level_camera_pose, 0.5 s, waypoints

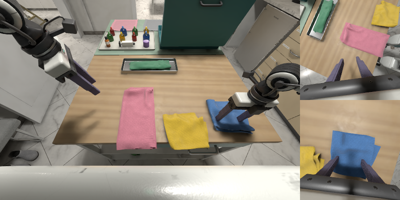R 367 473 226, 0 100 0, 100 0 -3, 90. L -218 320 290, 21 96 17, 50 5 -87, 50. Base. Head 0 55. Camera 1309, 0 82 57, 100 0 0
R592618306500600500600500497090 L446580322521596517550505413050 B500500500 E500500

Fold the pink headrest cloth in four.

R592619303500600500600500498090
